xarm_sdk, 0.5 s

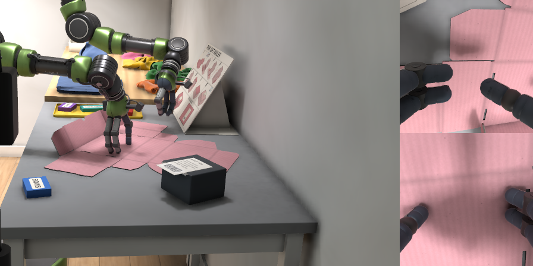R 535 -46 800, 15 -2 -99, 0 -100 2, 80, tips 0 -49 145, 12 47 147, -12 48 147. L 578 175 846, 0 -23 -97, 0 -97 23, 25, tips 0 22 130, 12 -21 131, -12 -21 131. Base. Camera 1167 -1415 1284, -26 92 -28, 95 29 7
right.set_servo_cartesian([535.4, -46.0, 800.5, 178.6, -8.6, 0.2])
right.set_gripper_position(538)
right.move_thumb(0.0, -49.1, 145.5)
right.move_index(11.5, 47.3, 146.9)
right.move_middle(-11.5, 48.2, 146.8)
left.set_servo_cartesian([578.2, 175.4, 846.3, 166.6, 0.0, 0.1])
left.set_gripper_position(171)
left.move_thumb(0.0, 21.7, 129.6)
left.move_index(11.5, -20.8, 130.8)
left.move_middle(-11.5, -20.9, 130.8)
base.move(0.0, 0.0, 0.0)

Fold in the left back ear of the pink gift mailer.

right.set_servo_cartesian([530.8, -48.3, 781.9, 177.8, -8.2, 0.4])
right.set_gripper_position(575)
right.move_thumb(0.0, -53.1, 146.3)
right.move_index(11.5, 47.6, 146.9)
right.move_middle(-11.5, 50.4, 147.5)
left.set_servo_cartesian([601.3, 185.5, 797.5, 167.9, -0.1, -0.1])
left.set_gripper_position(129)
left.move_thumb(0.0, 19.5, 129.3)
left.move_index(11.5, -17.6, 130.5)
left.move_middle(-11.5, -17.6, 130.5)
base.move(0.0, 0.1, 0.0)
